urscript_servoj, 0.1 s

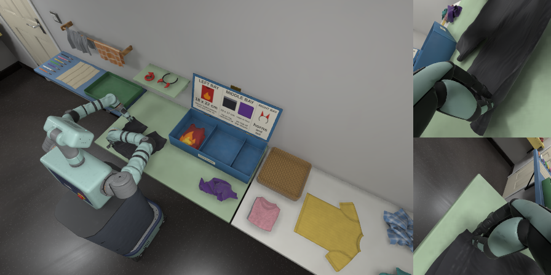R joints 84 0 -89 79 76 -51 34, 321 231 21, -1 -7 -100, 11 99 -7, 0, tips 13 38 102, 17 48 105, 3 44 103. L joints 51 53 -47 65 134 -82 -70, 542 270 29, 13 -8 -99, 11 99 -7, 0, tips 14 -36 102, 17 -48 105, 3 -42 103. Torso joints 252. Base. Camera -83 -767 1385, 48 28 -83, 51 -86 1
servoj([1.4581, -0.0020, -1.5603, 1.3834, 1.3322, -0.8833, 0.5944]) # right
rq_move(255) # right
set_thumb([0.013, 0.038, 0.102]) # right
set_index([0.017, 0.048, 0.105]) # right
set_middle([0.003, 0.044, 0.103]) # right
servoj([0.8968, 0.9264, -0.8160, 1.1421, 2.3464, -1.4283, -1.2136]) # left
rq_move(255) # left
set_thumb([0.014, -0.036, 0.102]) # left
set_index([0.017, -0.048, 0.105]) # left
set_middle([0.003, -0.042, 0.103]) # left
set_torso([0.252])
set_base([0.000, 0.000, 0.0000])

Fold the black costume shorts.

servoj([1.4579, 0.0463, -1.5401, 1.4647, 1.2842, -0.8772, 0.6482]) # right
set_thumb([0.017, 0.060, 0.090]) # right
set_index([0.017, 0.027, 0.096]) # right
set_middle([0.004, 0.038, 0.100]) # right
servoj([0.9150, 0.9698, -0.8189, 1.2382, 2.3219, -1.4128, -1.1381]) # left
set_thumb([0.016, -0.061, 0.088]) # left
set_index([0.016, -0.027, 0.095]) # left
set_middle([0.004, -0.036, 0.100]) # left
set_base([0.000, 0.000, 0.0001])
